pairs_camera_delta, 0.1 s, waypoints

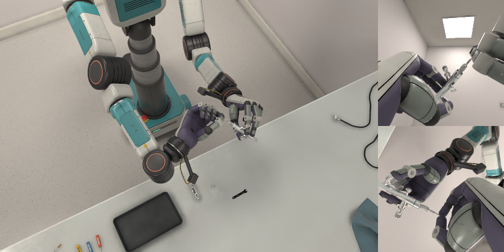R 93 -34 902, 81 -47 -35, 4 -54 84, 0, tips 18 42 103, 20 54 102, 7 35 85, -8 31 77, -18 32 69. L 152 19 943, 1 94 -35, -55 30 78, 21, tips 14 -30 122, 24 -65 123, 6 -66 123, -8 -29 64, -17 -31 56. Camera 1928, -1 -46 -89

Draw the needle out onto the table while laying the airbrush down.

R: position x=+1 y=+0 z=+1 rotation rx=+0.0 ry=-0.1 rz=-0.1 grip=+1 thumb thumb_x=+2 thumb_y=+8 thumb_z=-6 index index_x=+2 index_y=-8 index_z=-6 middle middle_x=+0 middle_y=-3 middle_z=-5 ring ring_x=+0 ring_y=-1 ring_z=-5 little little_x=+2 little_y=-1 little_z=-6 | L: position x=+0 y=+0 z=+0 rotation rx=+0.3 ry=-0.2 rz=+0.2 grip=-15 thumb thumb_x=+4 thumb_y=-23 thumb_z=-9 index index_x=-1 index_y=+10 index_z=-2 middle middle_x=+0 middle_y=+11 middle_z=-4 ring ring_x=+0 ring_y=+0 ring_z=-1 little little_x=+1 little_y=+0 little_z=+1
